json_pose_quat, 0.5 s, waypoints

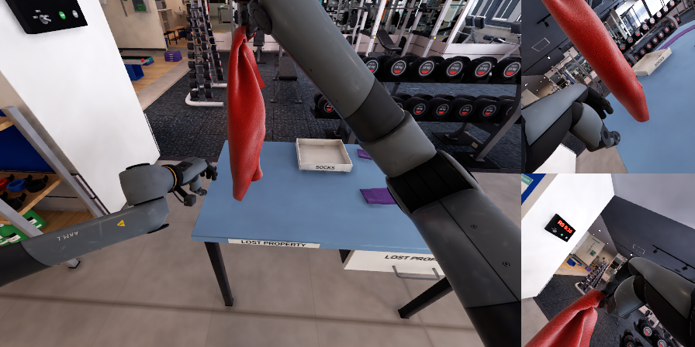R 695 95 1350, 55 33 -77, 67 36 64, 0, tips 17 34 123, 24 50 125, 6 48 125, -13 48 121. L 561 214 973, 34 -9 -94, -91 23 -35, 35, tips 17 -21 123, 26 -72 124, 6 -73 124, -15 -74 121. Base. Camera 134 9 1403, 75 8 -66, 10 -99 0
{"right": {"position": [0.695, 0.095, 1.350], "rotation": [0.166, 0.479, 0.808, 0.300], "gripper": 0.000, "thumb": [0.017, 0.034, 0.123], "index": [0.024, 0.050, 0.125], "middle": [0.006, 0.048, 0.125], "ring": [-0.013, 0.048, 0.121]}, "left": {"position": [0.561, 0.214, 0.973], "rotation": [0.106, -0.604, 0.777, -0.141], "gripper": 0.035, "thumb": [0.017, -0.021, 0.123], "index": [0.026, -0.072, 0.124], "middle": [0.006, -0.073, 0.124], "ring": [-0.015, -0.074, 0.121]}, "base": [0.000, 0.000, 0.000]}

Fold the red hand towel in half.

{"right": {"position": [0.689, 0.108, 1.407], "rotation": [0.183, 0.443, 0.811, 0.334], "thumb": [0.021, 0.070, 0.106], "index": [0.022, 0.027, 0.113], "middle": [0.006, 0.037, 0.119], "ring": [-0.012, 0.048, 0.120]}, "left": {"position": [0.561, 0.214, 0.974], "index": [0.026, -0.073, 0.124], "middle": [0.006, -0.074, 0.124]}}
